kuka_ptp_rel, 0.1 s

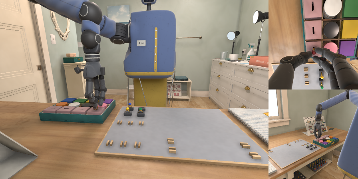R joints 116 38 -124 119 -65 8 -8, 672 -201 845, 2 0 -100, -100 8 -2, 4, tips 0 -14 176, 15 15 178, -15 9 177. Torso joints 587. Base. Camera 1246 64 1059, -95 -16 -26, -15 99 -2

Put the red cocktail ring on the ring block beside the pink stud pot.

PTP_REL {A1 -0.05, A2 -0.08, A3 0.02, A4 -0.19, A5 0.00, A6 0.05, A7 -0.10}
GRIP(0.0)
